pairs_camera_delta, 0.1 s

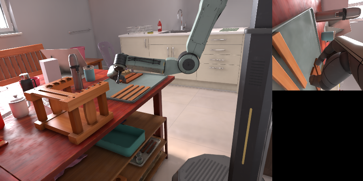R -101 -66 1240, 39 40 83, -85 -17 49, 18, tips 20 30 148, 20 82 150, 8 52 89, -13 49 80. Base. Camera 469, -9 -93 -36

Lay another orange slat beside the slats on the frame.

position x=-2 y=+2 z=+3 rotation rx=-0.2 ry=+0.1 rz=-0.1 grip=+1 thumb thumb_x=+0 thumb_y=+0 thumb_z=+0 index index_x=+0 index_y=+0 index_z=+0 middle middle_x=-1 middle_y=+0 middle_z=+0 ring ring_x=+0 ring_y=+0 ring_z=-1 | base forward=-5 left=+0 turn_left=+0.0
